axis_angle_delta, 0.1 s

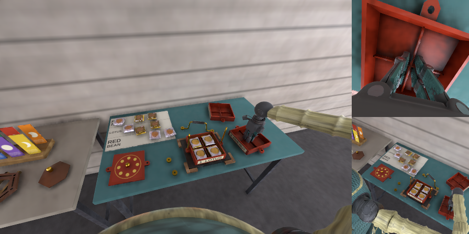R 602 -572 24, 0 0 -100, 19 -98 0, 17. Base. Head -10 41. Camera 133 -16 694, 74 -13 -66, -17 -98 0

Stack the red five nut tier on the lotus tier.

position: 0.0 0.0 0.0; rotation: -0.68 -0.69 -0.24 0.1
base: 0.0 0.0 0.0
head: 0.1 0.0
